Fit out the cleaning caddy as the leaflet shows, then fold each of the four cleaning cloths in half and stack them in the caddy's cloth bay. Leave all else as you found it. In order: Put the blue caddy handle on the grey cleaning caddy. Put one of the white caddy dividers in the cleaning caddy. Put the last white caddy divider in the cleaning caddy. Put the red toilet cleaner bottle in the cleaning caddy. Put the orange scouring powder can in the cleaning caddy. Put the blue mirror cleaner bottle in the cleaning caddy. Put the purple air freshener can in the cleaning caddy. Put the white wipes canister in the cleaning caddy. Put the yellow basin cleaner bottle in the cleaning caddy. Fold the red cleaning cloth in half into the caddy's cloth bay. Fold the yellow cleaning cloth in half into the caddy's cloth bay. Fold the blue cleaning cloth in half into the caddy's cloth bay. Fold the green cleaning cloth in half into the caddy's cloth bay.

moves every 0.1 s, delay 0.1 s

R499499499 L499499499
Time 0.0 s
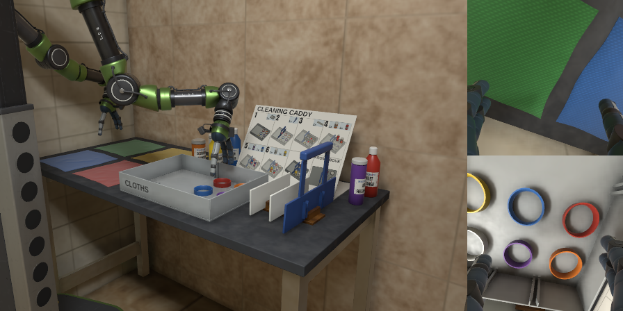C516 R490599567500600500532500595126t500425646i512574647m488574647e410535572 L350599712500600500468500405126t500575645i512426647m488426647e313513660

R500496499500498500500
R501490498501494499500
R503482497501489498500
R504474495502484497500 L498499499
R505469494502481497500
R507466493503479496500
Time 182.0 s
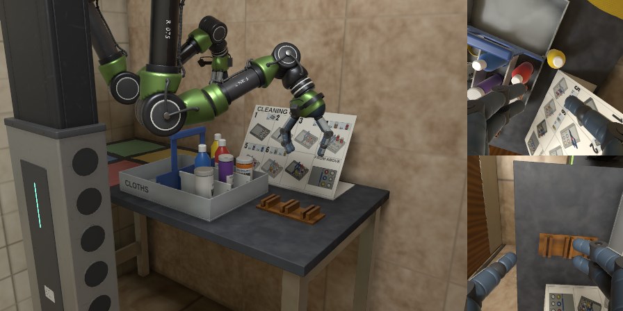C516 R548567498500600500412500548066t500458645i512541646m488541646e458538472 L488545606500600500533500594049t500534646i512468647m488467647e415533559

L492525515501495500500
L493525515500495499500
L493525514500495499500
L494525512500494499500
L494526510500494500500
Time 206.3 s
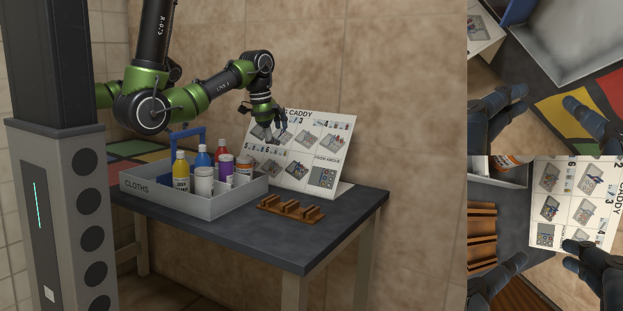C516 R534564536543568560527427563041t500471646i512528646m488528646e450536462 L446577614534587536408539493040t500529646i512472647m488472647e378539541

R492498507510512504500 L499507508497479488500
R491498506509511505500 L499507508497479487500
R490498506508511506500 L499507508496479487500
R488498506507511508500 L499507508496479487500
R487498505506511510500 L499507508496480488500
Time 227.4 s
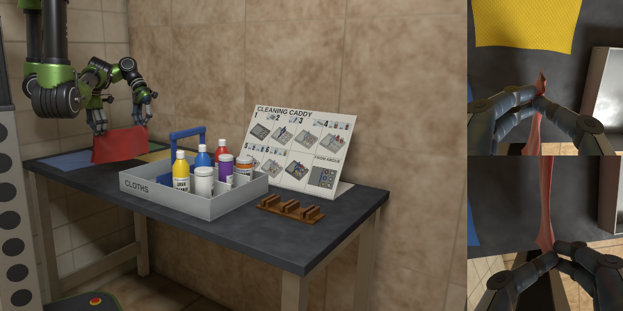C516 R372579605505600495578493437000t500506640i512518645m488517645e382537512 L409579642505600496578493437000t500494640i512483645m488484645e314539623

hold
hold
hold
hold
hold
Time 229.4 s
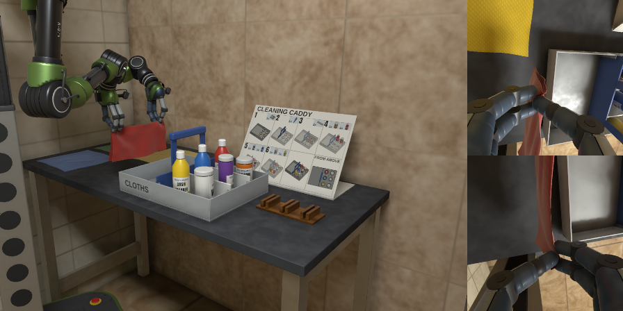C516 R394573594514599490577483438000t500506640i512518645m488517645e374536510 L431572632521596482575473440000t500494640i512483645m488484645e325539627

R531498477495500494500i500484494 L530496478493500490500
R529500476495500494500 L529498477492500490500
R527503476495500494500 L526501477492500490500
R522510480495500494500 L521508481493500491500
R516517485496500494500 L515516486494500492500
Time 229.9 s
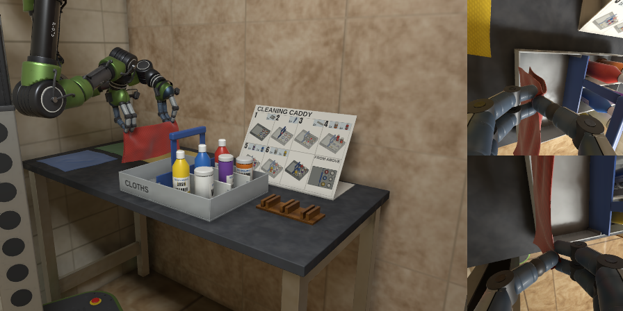C516 R407573585521596483575473440000t500506640i512518645m488517645e370536510 L444571623533590473570457444000t500494640i512483645m488484645e329539628

R508524492496500495500 L508523492495500493500
R503527496497500496500 L503526496495500494500t500485490
R500526499498500497500 L499525499496500495500
R499523500499500497500 L498522500i500516494
R499518500499500498500 L498517500498500497500
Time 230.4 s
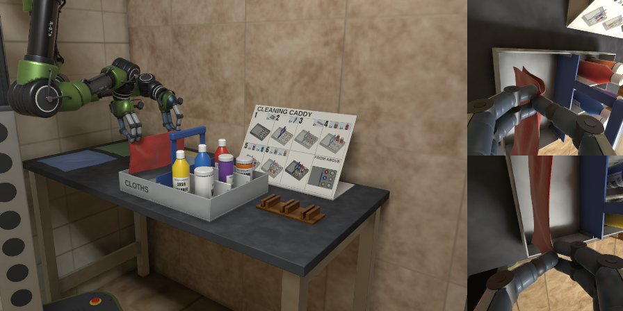C516 R411582582526594479573466441000t500506640i512518645m488517645e369535508 L447579620541585467566448447000t500494640i512483645m488484645e329539628

R498513500 L498513500
hold
R499503499
L499500500
hold
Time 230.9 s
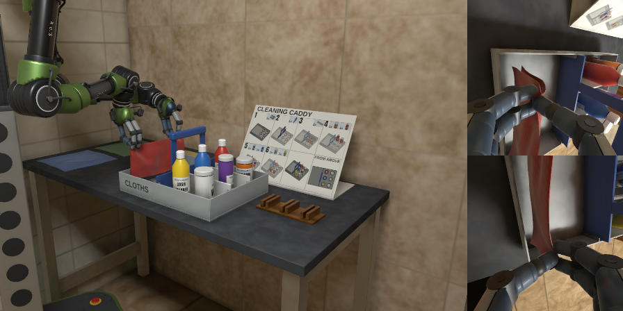C516 R411587582528594478573465441000t500506640i512518645m488517645e369535507 L447585620543583465565445448000t500494640i512483645m488484645e328539628

hold
hold
hold
hold
hold
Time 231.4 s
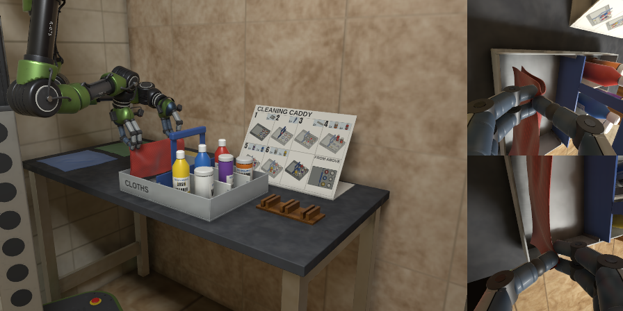C516 R411587582528594478573465441000t500506640i512518645m488517645e369535507 L447585620543583465565445448000t500494640i512483645m488484645e328539628

hold
R498500500 L499500499501500501500
R497501501501500502500 L498501500502500502500
R497502502503500503500 L498502500503500504500
R496503503504500505500 L497503501504499505500
R496504503505500505500 L498503501505499506500
R495504502505500506500 L497503502506500506500
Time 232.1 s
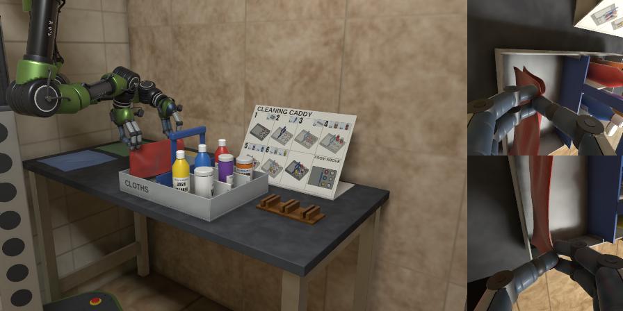C516 R410588583525595480574468441000t500506640i512518645m488517645e369535507 L446585620540586468567449446000t500494640i512483645m488484645e329539628

R496505501505500506500 L497503501506500506500
R497506501504500505500 L497503501505500506500
R500508499504500504500 L497503501505500506500
R503510496503500503500 L498504501505500507500
R508511492 L499505500505500506500
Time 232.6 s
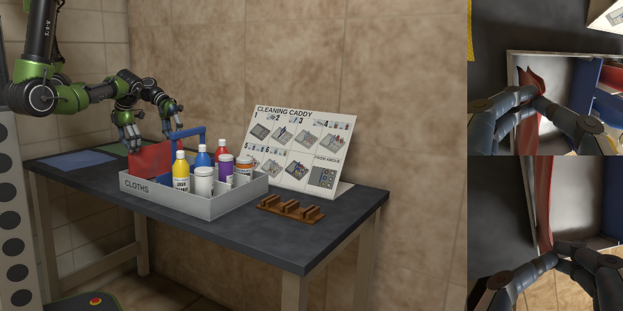C516 R409590584517598486576478439000t500506640i512518645m488517645e366535508 L445587621532591475571459443000t500494640i512483645m488484645e330539628

R511510490 L500508498505500506500
R513508489 L504510495504500504500t500484490
R513507488499500499500 L508512492503500503500
R513507488 L512511490m500517493
R513507488498500498500 L514509487i500517494
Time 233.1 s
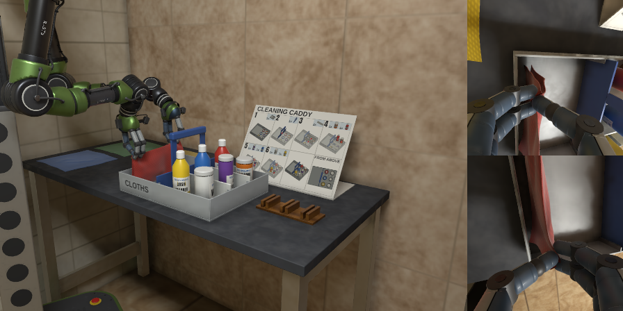C516 R414594580515598488576480439000t500506640i512518645m488517645e363534510 L446591620525595481574468441000t500494640i512483645m488483645e334539628

R513508488 L515507487499500499500
R513509488498500498500 L515507487499500498500t500484489
R513510488498500497500 L515508487498500497500m500518493
R512510489498500497500 L514509487497500496500
R511511490498500497500 L514510487497500496500
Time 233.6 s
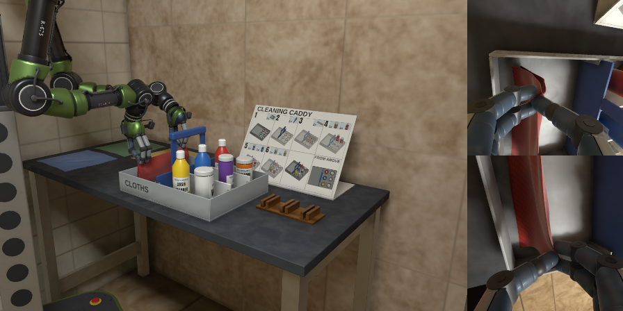C516 R420598575518597486576477439000t500506640i512518645m488517645e361535512 L453595615526595480574468441000t500494640i512483645m488483645e340538628

R511512490498500497500 L513511488496500496500i500517493
R511513490497500497500 L513512488496500495500
R511513490497500497500 L512513489496500494500
R510513490497500497500 L513513489496500494500
R510513491498500496500 L512514490496500494500
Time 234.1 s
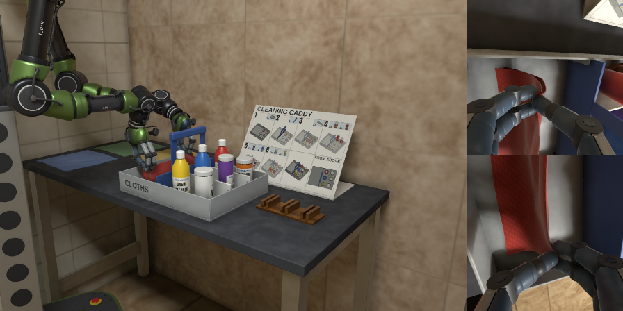C516 R425603571521596482575472440000t500506640i512518645m488517645e361535515 L459600610531592475572460443000t500494641i512483645m488483646e345537628

R510514491498500496500 L511515490495500494500
R510514492497500496500 L511515490495500494500
R509515492497500496500 L510516490495500494500
R508515492497500496500 L510517491495500494500
R508516492498500497500 L510517492495500494500
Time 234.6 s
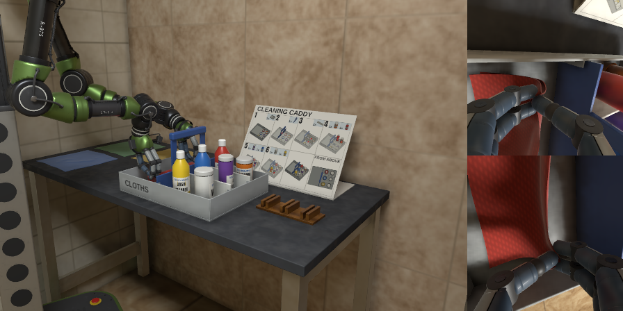C516 R430609567526594479573466441000t500506640i512518645m488517645e361535516 L465606605539587469568451446000t500493640i512483645m488483646e350536628

R508515492498500497500 L509517492496500494500
R507514493 L509515493497500495500
R506512494 L507514493
R505509495 L505510495
R503506496 L504507496
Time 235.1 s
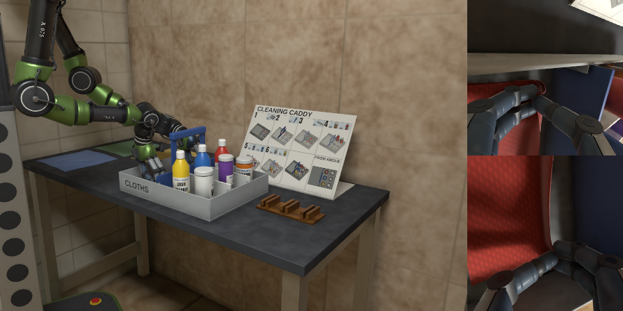C516 R433616564529593477572462442000t500506640i512518645m488516645e362536518 L469613602545582464564443448000t500493640i512483645m488483646e359533628

R502503498
hold
hold
hold
hold
hold
